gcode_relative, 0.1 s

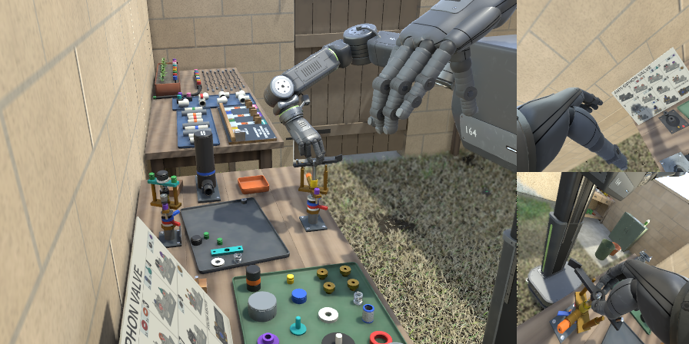R 355 -357 1043, -15 -1 -99, -26 96 3, 17, tips 13 26 104, 20 56 105, 6 55 105, -9 36 47, -18 35 43. L 542 339 1389, 0 0 -100, -100 0 0, 81, tips 13 10 103, 18 -89 104, 3 -90 105, -11 -90 102, -24 -88 86. Base. Camera 814 705 1522, -25 -88 -40, -96 29 -3

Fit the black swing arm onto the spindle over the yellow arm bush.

T1 G91 G1 X-0.1 Y0.0 Z-6.2 A0.0 B0.0 C0.0 S2.5
